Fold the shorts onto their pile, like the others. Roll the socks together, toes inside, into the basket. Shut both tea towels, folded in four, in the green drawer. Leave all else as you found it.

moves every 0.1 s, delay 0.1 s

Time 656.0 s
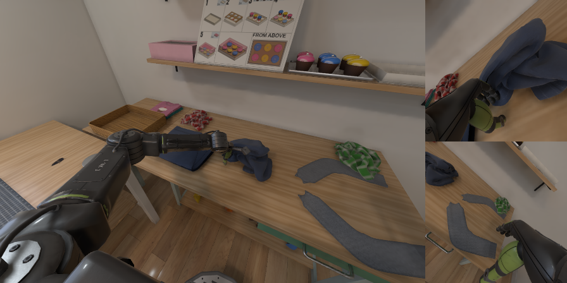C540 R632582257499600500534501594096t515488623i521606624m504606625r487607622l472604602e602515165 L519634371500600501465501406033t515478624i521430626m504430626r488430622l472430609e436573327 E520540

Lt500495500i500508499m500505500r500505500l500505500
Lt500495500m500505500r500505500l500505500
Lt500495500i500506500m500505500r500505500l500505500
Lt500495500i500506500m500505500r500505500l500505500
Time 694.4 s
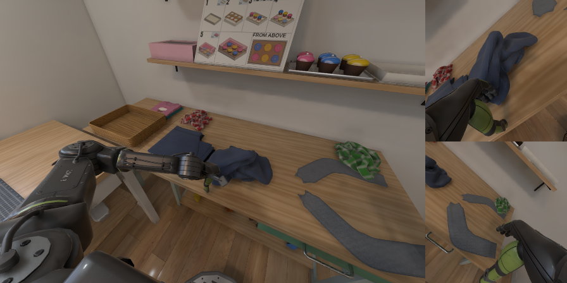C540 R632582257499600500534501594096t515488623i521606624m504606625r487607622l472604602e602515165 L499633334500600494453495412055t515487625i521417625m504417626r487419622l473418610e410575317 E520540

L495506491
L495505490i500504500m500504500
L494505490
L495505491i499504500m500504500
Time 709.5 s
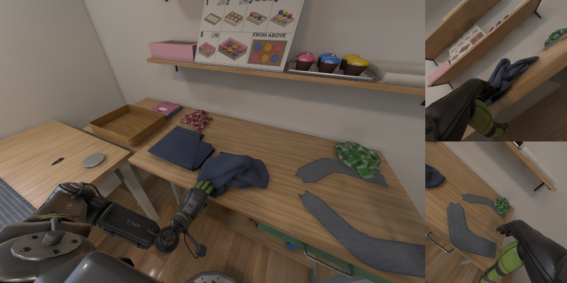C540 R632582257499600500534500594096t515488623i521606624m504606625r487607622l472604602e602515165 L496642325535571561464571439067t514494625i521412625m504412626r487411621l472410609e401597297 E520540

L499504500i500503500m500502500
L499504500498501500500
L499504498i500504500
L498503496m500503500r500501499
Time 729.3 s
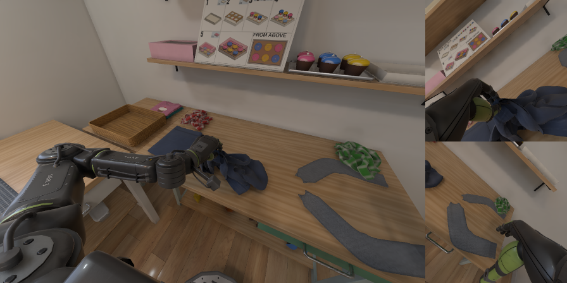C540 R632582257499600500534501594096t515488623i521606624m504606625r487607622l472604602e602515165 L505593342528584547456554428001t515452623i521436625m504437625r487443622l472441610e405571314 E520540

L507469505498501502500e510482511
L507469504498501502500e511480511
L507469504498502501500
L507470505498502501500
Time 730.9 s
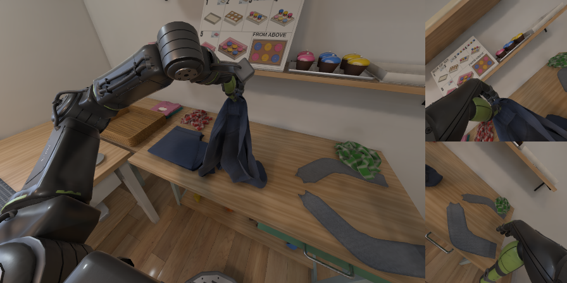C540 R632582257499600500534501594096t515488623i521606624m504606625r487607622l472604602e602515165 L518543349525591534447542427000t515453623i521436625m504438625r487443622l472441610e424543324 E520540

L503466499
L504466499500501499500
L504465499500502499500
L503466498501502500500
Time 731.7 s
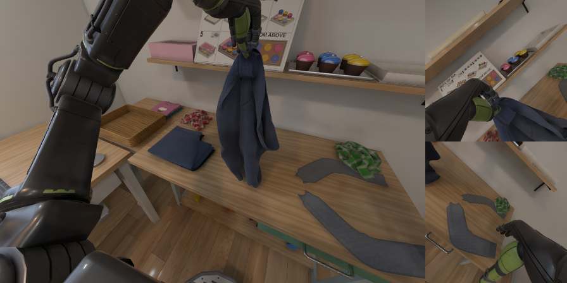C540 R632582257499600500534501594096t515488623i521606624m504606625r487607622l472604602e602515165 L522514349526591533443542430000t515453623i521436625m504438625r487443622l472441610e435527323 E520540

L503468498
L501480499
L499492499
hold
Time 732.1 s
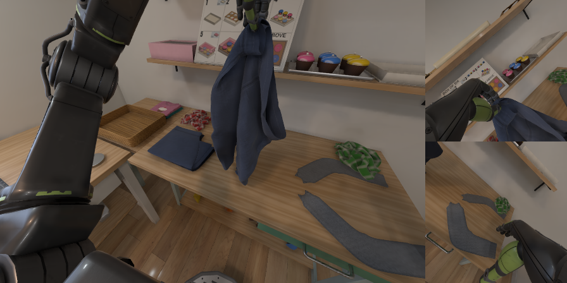C540 R632582257499600500534501594096t515488623i521606624m504606625r487607622l472604602e602515165 L524502348527591532441542431000t515453623i521436625m504438625r487443622l472441610e440520321 E520540

hold
hold
hold
L498498499
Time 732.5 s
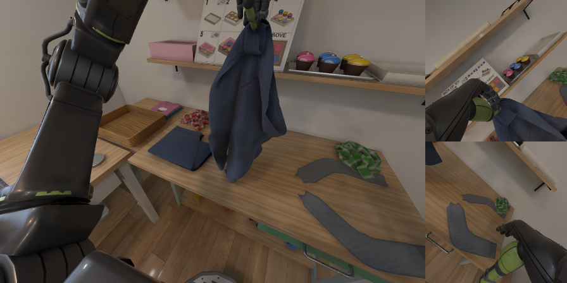C540 R632582257499600500534501594096t515488623i521606624m504606625r487607622l472604602e602515165 L524502349527591532442542431000t515453623i521436625m504438625r487443622l472441610e440520321 E520540

L497498499
hold
hold
hold
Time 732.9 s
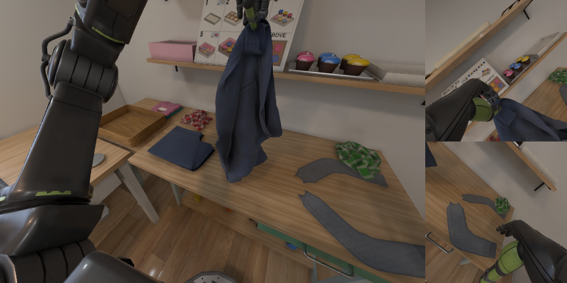C540 R632582257499600500534501594096t515488623i521606624m504606625r487607622l472604602e602515165 L524502349527591532442542431000t515453623i521436625m504438625r487443622l472441610e440520321 E520540

hold
hold
hold
hold
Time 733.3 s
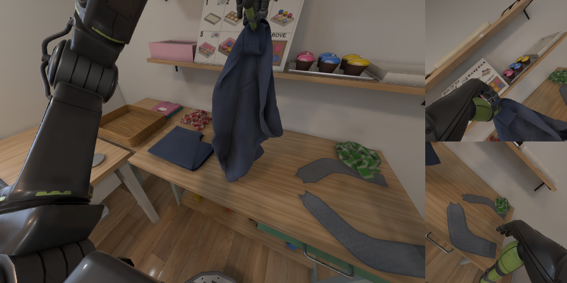C540 R632582257499600500534501594096t515488623i521606624m504606625r487607622l472604602e602515165 L524502349527591532442542431000t515453623i521436625m504438625r487443622l472441610e440520321 E520540

hold
hold
hold
hold
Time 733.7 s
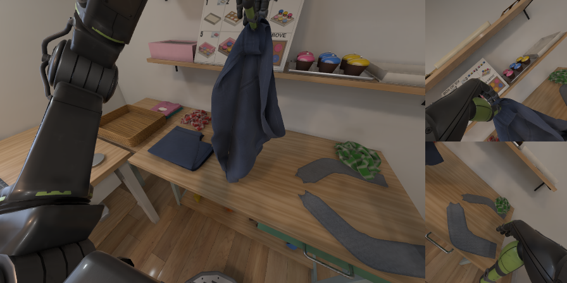C540 R632582257499600500534501594096t515488623i521606624m504606625r487607622l472604602e602515165 L524502349527591532442542431000t515453623i521436625m504438625r487443622l472441610e440520321 E520540

hold
hold
hold
hold
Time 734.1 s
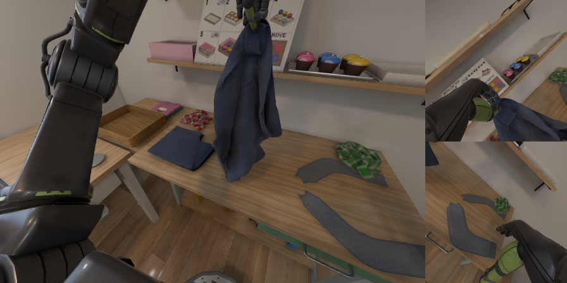C540 R632582257499600500534501594096t515488623i521606624m504606625r487607622l472604602e602515165 L524502349527591532442542431000t515453623i521436625m504438625r487443622l472441610e440520321 E520540

hold
hold
hold
hold
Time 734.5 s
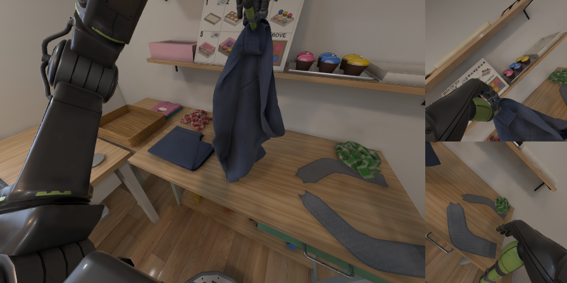C540 R632582257499600500534501594096t515488623i521606624m504606625r487607622l472604602e602515165 L524502349527591532442542431000t515453623i521436625m504438625r487443622l472441610e440520321 E520540

hold
hold
hold
hold
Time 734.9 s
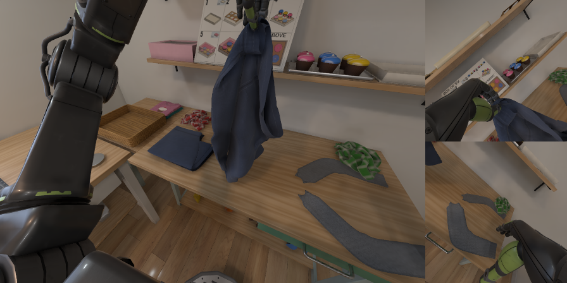C540 R632582257499600500534501594096t515488623i521606624m504606625r487607622l472604602e602515165 L524502349527591532442542431000t515453623i521436625m504438625r487443622l472441610e440520321 E520540

hold
hold
hold
hold
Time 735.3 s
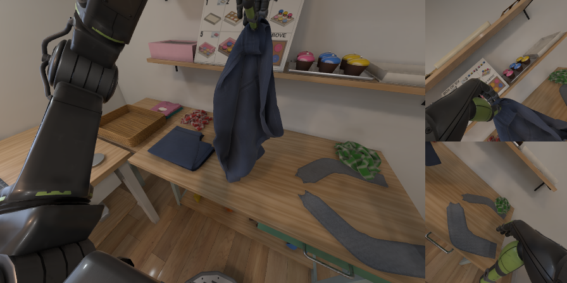C540 R632582257499600500534501594096t515488623i521606624m504606625r487607622l472604602e602515165 L524502349527591532442542431000t515453623i521436625m504438625r487443622l472441610e440520321 E520540

hold
hold
hold
hold
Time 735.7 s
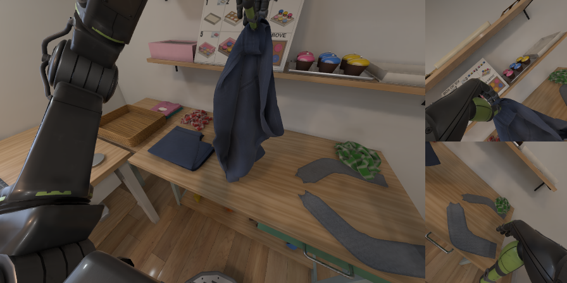C540 R632582257499600500534501594096t515488623i521606624m504606625r487607622l472604602e602515165 L524502349527591532442542431000t515453623i521436625m504438625r487443622l472441610e440520321 E520540

hold
hold
hold
hold
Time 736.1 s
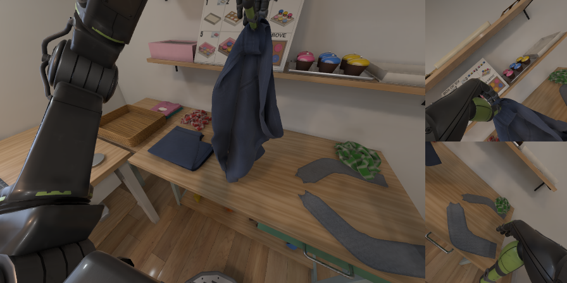C540 R632582257499600500534501594096t515488623i521606624m504606625r487607622l472604602e602515165 L524502349527591532442542431000t515453623i521436625m504438625r487443622l472441610e440520321 E520540

hold
hold
hold
hold
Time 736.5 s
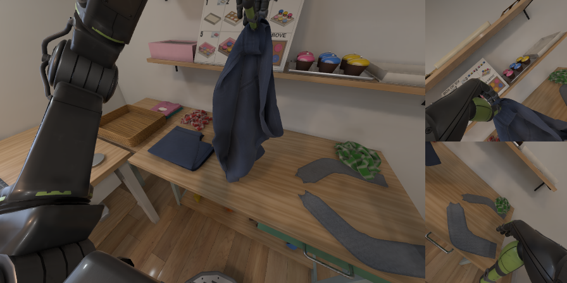C540 R632582257499600500534501594096t515488623i521606624m504606625r487607622l472604602e602515165 L524502349527591532442542431000t515453623i521436625m504438625r487443622l472441610e440520321 E520540

hold
hold
R492494511502502503500t500510501i500490501m500489500r500489500l500492504 L498497498500498500500
R486489523505503507500t500512501i500488501m500488500r500488500l500491505 L499496498500495500500
R484487528505504508500t500507501i500494500m500490500r500490500 L499496498500493499500
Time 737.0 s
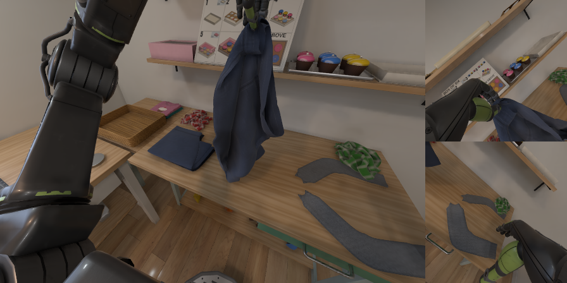C540 R631581259497600501535500594096t515491624i521602625m504603625r487603622l472602603e603515166 L524502348526591533442542430000t515453623i521436625m504438625r487443622l472441610e440520321 E520540

R484487528505504508500t500502500m500500499l500498501 L499497498500493500500
R483488528506504508500t500507501i500496501m500498500r500499500l501499500 L499497498501494500500
R483488528506504508500t500502500i500498500m500499500 L499496498501494500500
R484487527506504508500t500506500i500496500m500496500e508496517 L499496498500494500500
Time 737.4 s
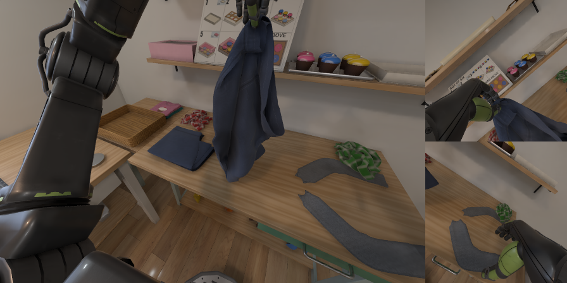C540 R624576272485599509541498591080t515500625i521595626m504595625r488594622l472595607e607515172 L524501348523591535450542425000t515453623i521436625m504438625r487443622l472441610e442517319 E520540

R484487527506504508500t500498499i500502499m500499500e507495518 L499496498500493500500
R484487528506504508500i500501500e507495518 L499497497500493500500
R483488528506503508500t500497500e506494519 L499496497500494499500
R484488527506503508500 L499496498500494499500
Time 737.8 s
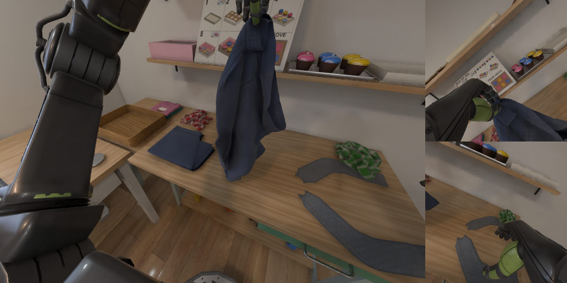C540 R617571285475595518547496588077t515501624i521594625m504593625r488594622l473595607e611512179 L524500348520591537457542420000t515453623i521436625m504438625r487443622l472441610e445515318 E520540

R484488527506504508500 L499496498500493500500
R484488527506504508500 L499496498500493500500
R483488527506504508500 L499496498501493500500
R478487525506504508500 L499497498500494500500
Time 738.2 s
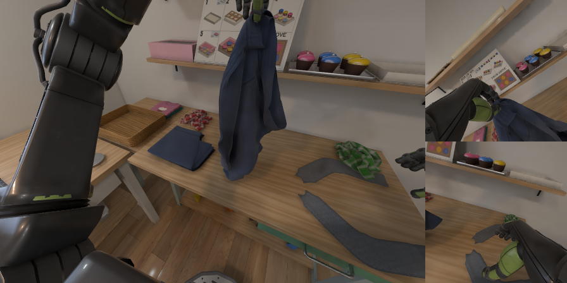C540 R610566297465590527552495585078t515500625i521593626m504593625r488594622l473595607e612509188 L525499347516591539466542416000t515453623i521436625m504438625r487443622l472441610e448512316 E520540

R474487524505504508500 L499497498500494500500
R472487523505504508500 L498496498500494500500
R471487523506504508500 L499496498500494500500e505492495
R471488523506504508500e484479525 L500496498500494500500e504491494
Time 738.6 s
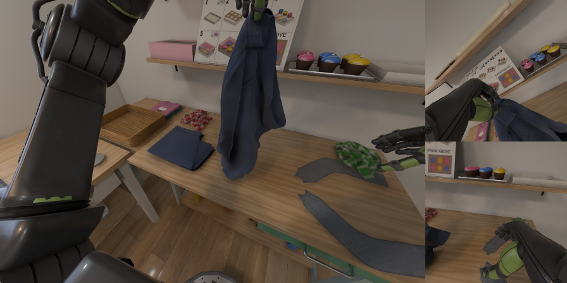C540 R600561309456582536558495581078t515500625i521593626m504593625r488594622l473595607e609501198 L525498347512591540474542413000t515453623i521437625m504438625r487443622l472441610e450510315 E520540

R473488522506503507500e483482524 L499496498500494500500e503491493
R478491517504503506500e482485521 L499497498500496500500e502493494
R484492513503503505500e486488516 L499497498501497500500e502495496
R486493511503502504500e492494512 L499497498501497500500e502496497
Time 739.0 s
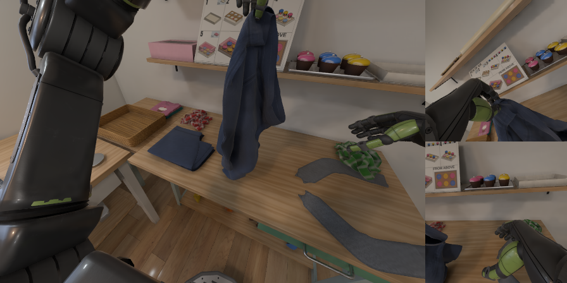C540 R589557318450575544563496578078t515500625i521593626m504593625r488594622l473595607e601493208 L525498347509591541481542411000t515453623i521437625m504438625r487443622l472441610e452506312 E520540

R486494510503502504500e499499510 L499498498500497500500e502496496
R482493513503502505500e517513509 L500498498500496500500e503495495
R477489520505503507500e533527513 L500496498500495500500e504493494
R475486523506505508500e535532520 L500496498500495500500e504492492
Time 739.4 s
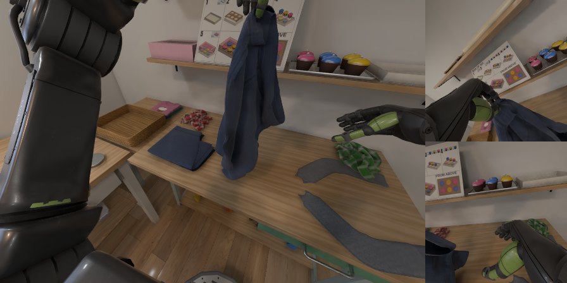C540 R583554324447570548565497576078t515500625i521593626m504593625r488594622l473595607e602493212 L525497346507591542485543411000t514453623i521437625m504438625r487443622l472441610e453504310 E520540

R474486524506505509500e527529525 L500497498500494500500e504492492
R473486524506504509500e519525529 L499496498500494500500
R472487523506504508500e512521532 L499496498500494500500e506492492
R479490515505503506500e506514523 L498497498500496499500e503493493
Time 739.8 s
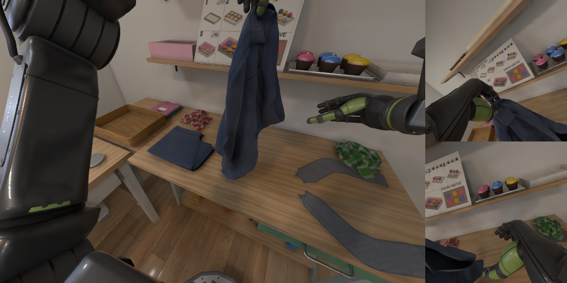C540 R571549335442559557570499572078t515500625i521593626m504593625r488594622l473595607e613505223 L525496346503591542492542410000t514453623i521437625m504438625r487443622l472441610e455501307 E520540

R490495506e502506510
Re501502503 L498498498
R498498498 L499497498501500500500
hold
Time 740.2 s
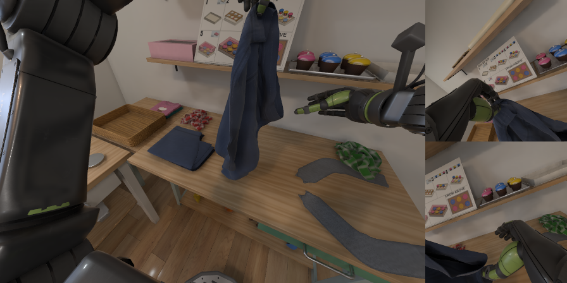C540 R566547340441553561572500570078t515500625i521593626m504593625r488594622l473595607e615508228 L526496346502591542496542409000t514453623i521437625m504438625r487443622l472441610e456499305 E520540

hold
hold
hold
R498498498
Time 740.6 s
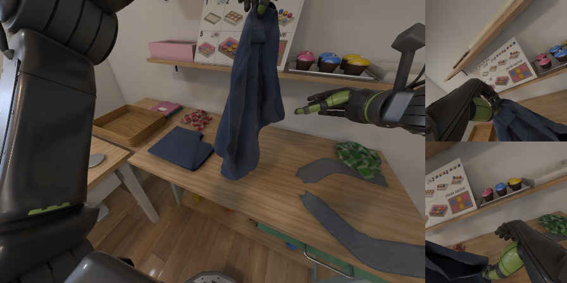C540 R566547340441553561572500570078t515500625i521593626m504593625r488594622l473595607e615509228 L526496346502590543496543410000t514453623i521437625m504438625r487443622l472441610e456499305 E520540

hold
hold
hold
hold
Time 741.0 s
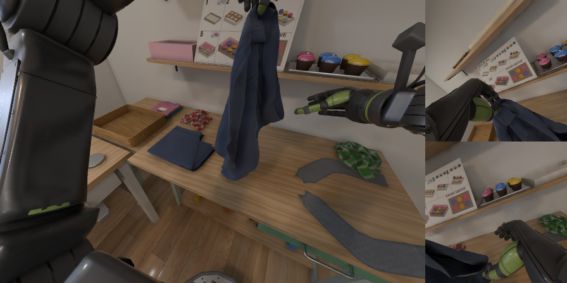C540 R566547339441553561572500570078t515500625i521593626m504593625r488594622l473595607e615508228 L526496346502590543496543410000t514453623i521437625m504438625r487443622l472441610e456499305 E520540

hold
hold
hold
R498499499
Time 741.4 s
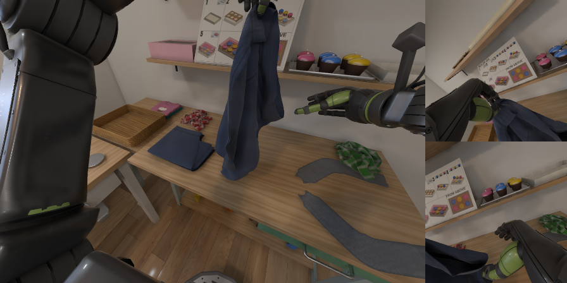C540 R566547339441553561572500570078t515500625i521593626m504593625r488594622l473595607e615508228 L526496346502590543496543410000t514453623i521437625m504438625r487443622l472441610e456499305 E520540

hold
hold
hold
hold
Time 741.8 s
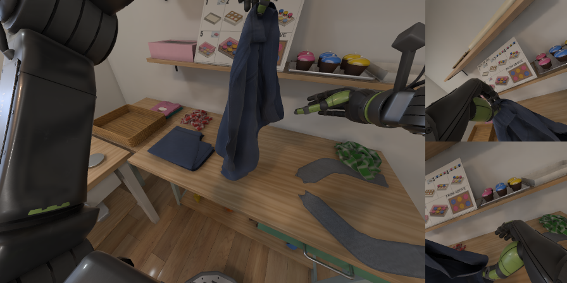C540 R566547339441553561572500570078t515500625i521593626m504593625r488594622l473595607e615508228 L526496346502590543496543410000t514453623i521437625m504438625r487443622l472441610e456499305 E520540

hold
hold
hold
hold
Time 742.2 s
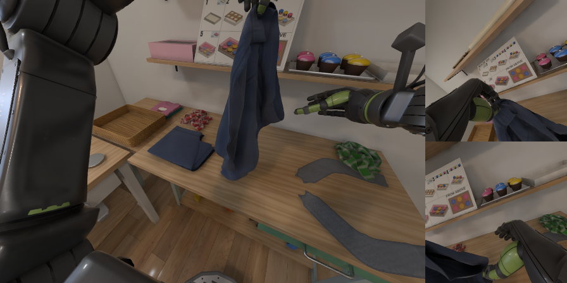C540 R566547339441553561572500570078t515500625i521593626m504593625r488594622l473595607e615508228 L526496346502590543496543410000t514453623i521437625m504438625r487443622l472441610e456499305 E520540

hold
hold
hold
hold
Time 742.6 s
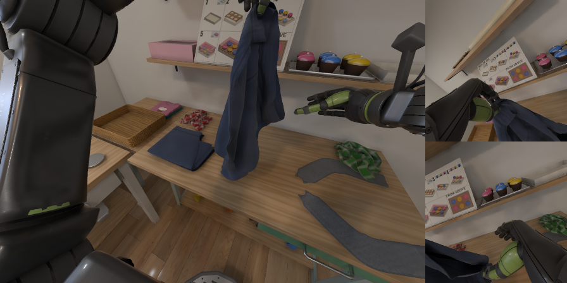C540 R566547339441553561572500570078t515500625i521593626m504593625r488594622l473595607e615508228 L526496346502590543496543410000t514453623i521437625m504438625r487443622l472441610e456499305 E520540

hold
hold
hold
hold
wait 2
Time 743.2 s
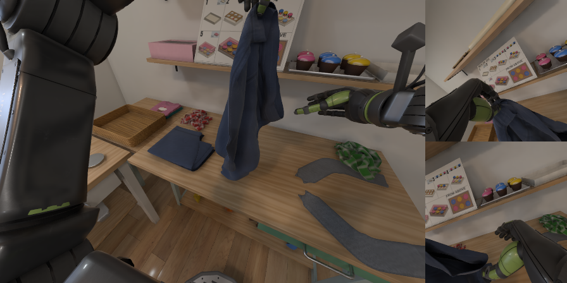C540 R566547339441553561572500570078t515500625i521593626m504593625r488594622l473595607e615508228 L526496346502590543496543410000t514453623i521437625m504438625r487443622l472441610e456499305 E520540

R494502501t500504500i500496500m500495500r500495500l500495502
R490506503e502507512
R488508504t500504500i500496500r500496500e503510514
R489508504t500504500e503510513
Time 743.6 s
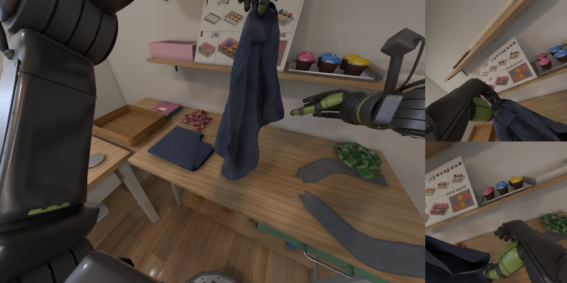C540 R564549340441553561572500570070t515504625i521590626m504588625r488590622l473591608e615509231 L526496346502590543496543410000t514453623i521437625m504438625r487443622l472441610e456499305 E520540

R489507503t500512500i500494500m500497500e501508513
R488507503t500503500i500498500m500499500e501508514 L498498498
R488507505t500497500i500501500m500501500l500499501e501510516
R489508508
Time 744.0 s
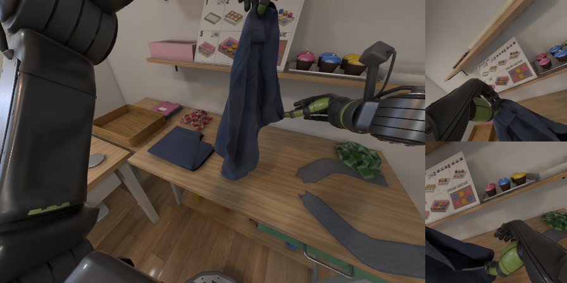C540 R559552342441553561572500570061t515511625i521586626m504587625r488589622l473590609e616513236 L526496346502590543496543410000t514453623i521437625m504438625r487443622l472441610e456499305 E520540

R490507509l500501500
R490507509l500501500
R489507508
R489507508
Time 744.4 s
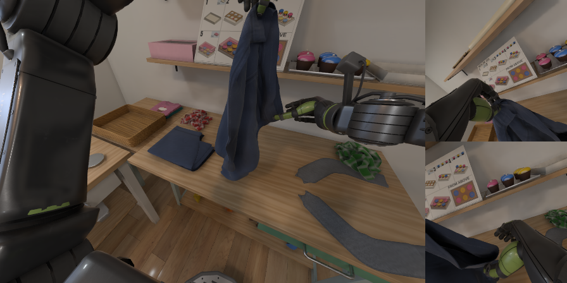C540 R555557347441553561572500570067t515506625i521588626m504588625r488589622l472590609e614516244 L526496346502590543496543410000t514453623i521437625m504438625r487443622l472441610e456499305 E520540

R490507509e497510516
R491507508e500515516
R494504504e501511510
hold
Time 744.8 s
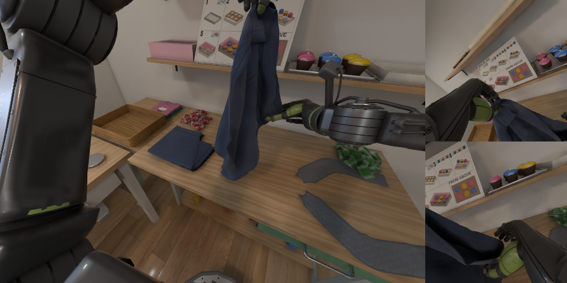C540 R551560350441553560571500570067t515506625i521588626m504588625r488589622l472590609e613519249 L526496346502590543496543410000t514453623i521437625m504438625r487443622l472441610e456499305 E520540

hold
hold
R499499499
hold
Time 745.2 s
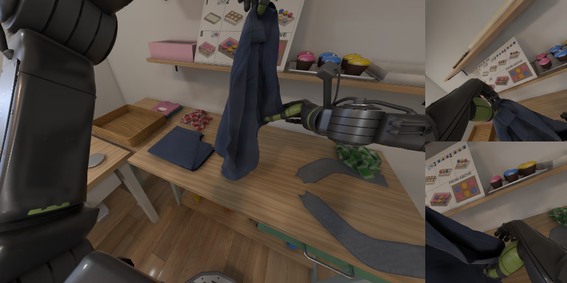C540 R551559350441553561572500570067t515506625i521588626m504588625r488589622l472590609e613520250 L526496346502590543496543410000t514453623i521437625m504438625r487443622l472441610e456499305 E520540

hold
hold
hold
hold
hold
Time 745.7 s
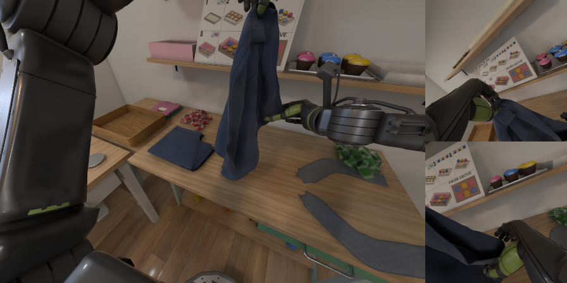C540 R551560350441553561572500570067t515506625i521588626m504588625r488589622l472590609e613520250 L526496346502590543496543410000t514453623i521437625m504438625r487443622l472441610e456499305 E520540

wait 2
Rt500504500i500496500m500495500r500495500l500495500
hold
Ri500496500m500495500r500495500l500495500
Rt500503500i500495500m500495500r500495500l500495500
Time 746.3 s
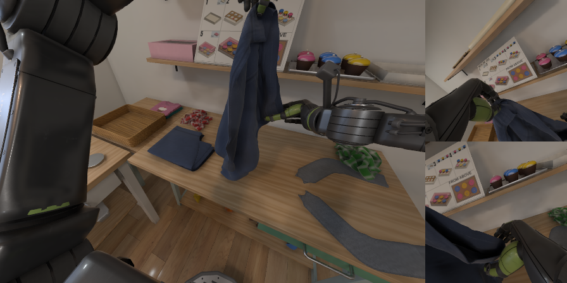C540 R551560350441553561572500570060t515509625i521584626m504584625r488584622l473585609e613520250 L526496346502590543496543410000t514453623i521437625m504438625r487443622l472441610e456499305 E520540

Rt500503500m500495500r500495500l500494500
Rt500503500i500495500m500495500r500495500l500495500
Rt500504500i500495500m500495500r500495500l500495500
Rt500504500i500495500m500495500r500495500l500495500
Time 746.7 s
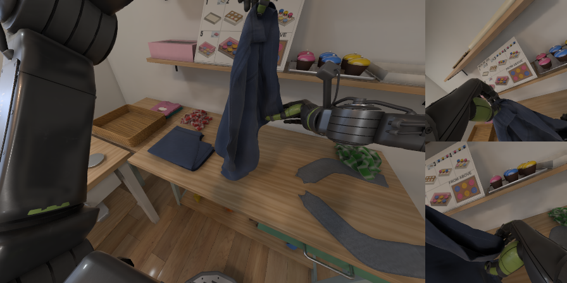C540 R551560350441553561572500570051t515512625i521579626m504578625r488578622l473579609e613520250 L526496346502590543496543410000t514453623i521437625m504438625r487443622l472441610e456499305 E520540

Rt500504500i500495500m500495500r500495500l500495500
Rt500505500i500494500m500495500r500495500l500495500
Rt500505500i500494500m500495500r500495500l500495500
Rt500505500i500494500m500495500r500495500l500495500
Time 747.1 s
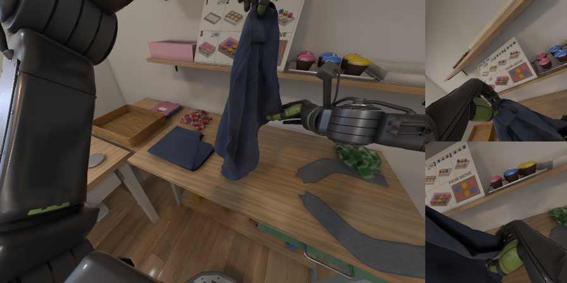C540 R551560350441553561572500570039t515518625i521572626m504571625r488572622l472572609e613520250 L526496346502590543496543410000t514453623i521437625m504438625r487443622l472441610e456499305 E520540

Rt500505500i500494500m500495500r500495500l500495500
Rt500506500i500494500m500495500r500495500l500495500
Rt500506500i500494500m500495500r500495500l500495500
Rt500506500i500494500m500495500r500495500l500495500
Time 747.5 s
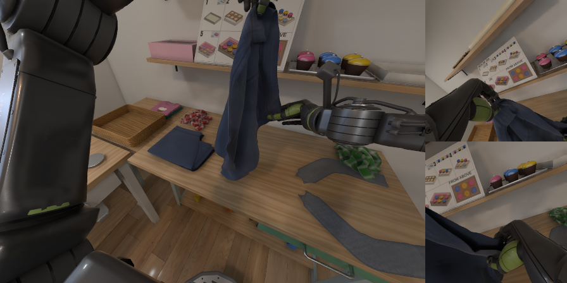C540 R551560350441553561572500570025t515524625i521564626m504565625r488565622l472565609e613520250 L526496346502590543496543410000t514453623i521437625m504438625r487443622l472441610e456499305 E520540

Rt500506500i500494500m500495500r500495500l500495500
Rt499506500i500494500m500495500r500495500l500495500
Rt499506500i500494500m500495500r500495500l500495500
Rt500507500i500493500m500495500r500495500l500495500
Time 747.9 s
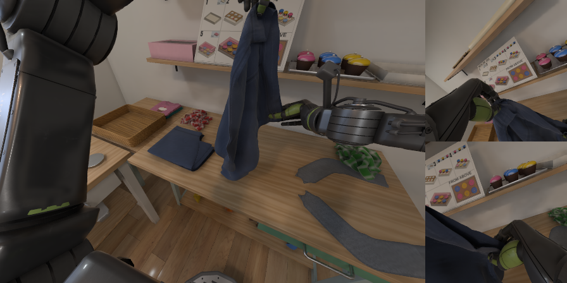C540 R551560350441553561572500570010t515532625i521556626m504558625r488558622l472558609e613520250 L526496346502590543496543410000t514453623i521437625m504438625r487443622l472441610e456499305 E520540

Rt500507499i500493499m500495499r500494500l500495500
Rt500507499i500493498m500495500r500494500l501495500
Rt500507499m500495500r500494500l501495500
Rm500495500r500494500l500496500
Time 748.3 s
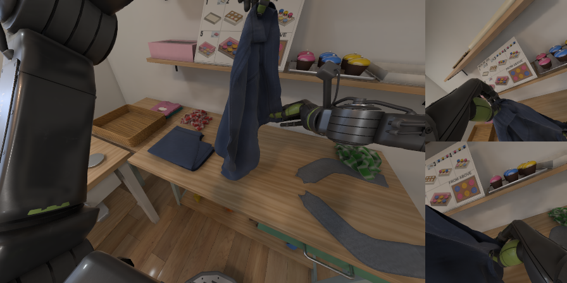C540 R551560350441553561572500570001t515536625i521551626m504553626r488552622l472552609e613520250 L526496346502590543496543410000t514453623i521437625m504438625r487443622l472441610e456499305 E520540

Rt500502499i500498499m500494499l500497500
Rt501513496i499493498m500497498
Rt503526490i498486495m500494496
Rt505537483i497480491m501492495
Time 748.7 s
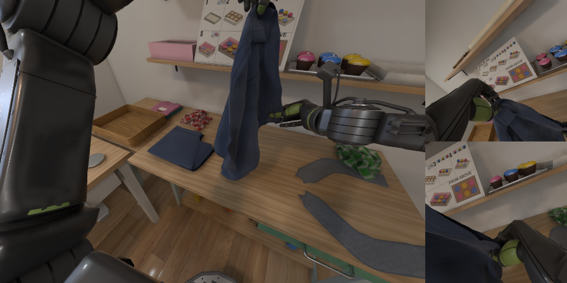C540 R551560350441553561572500570000t515537625i521551626m504550626r488547622l472549609e613520250 L526496346502590543496543410000t514453623i521437625m504438625r487443622l472441610e456499305 E520540

Rt505536482m501491495
Ri497479490m501490495
Rt504535482
hold
